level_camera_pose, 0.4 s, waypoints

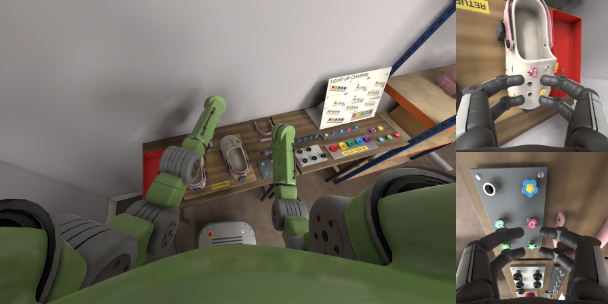R 264 747 384, 16 99 5, -27 0 96, 21, tips 19 -19 130, 18 19 130, -18 19 131, -18 -19 131. L -161 663 395, -43 83 -35, -86 -49 -11, 22, tips 19 19 131, 18 -19 131, -18 -19 130, -18 19 130. Base. Head -5 60. Camera 778, 0 87 50, 100 0 0
R566687346516599505473500596021t500500500i500500500m500500500r500500500 L460666349457583465414451489022t500500500i500500500m500500500r500500500 B500500500 E500500

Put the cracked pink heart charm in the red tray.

R566691345516599504474500596021 L458670347457584465414451488022i500499500m500501500r500499500 E501500
